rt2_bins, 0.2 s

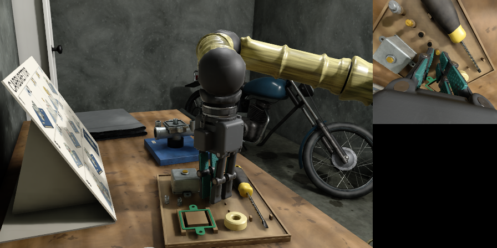R 639 71 855, 1 1 -100, -58 81 0, 17. Camera 746 655 1164, -8 -96 -28, -100 8 1

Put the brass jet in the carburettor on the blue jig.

0 128 128 127 128 128 129 215
